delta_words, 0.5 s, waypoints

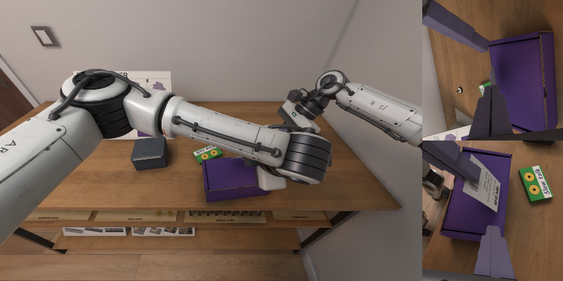R 182 403 382, -49 87 -6, -13 0 99, 0. L 107 365 323, -8 74 67, 10 67 -74, 0. Base. Head 6 43. Camera 524, 0 68 73, 100 0 0

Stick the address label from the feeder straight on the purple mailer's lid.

R left 1 L right 1 down 20 near 7 tipaway 0 close 1 B500500500
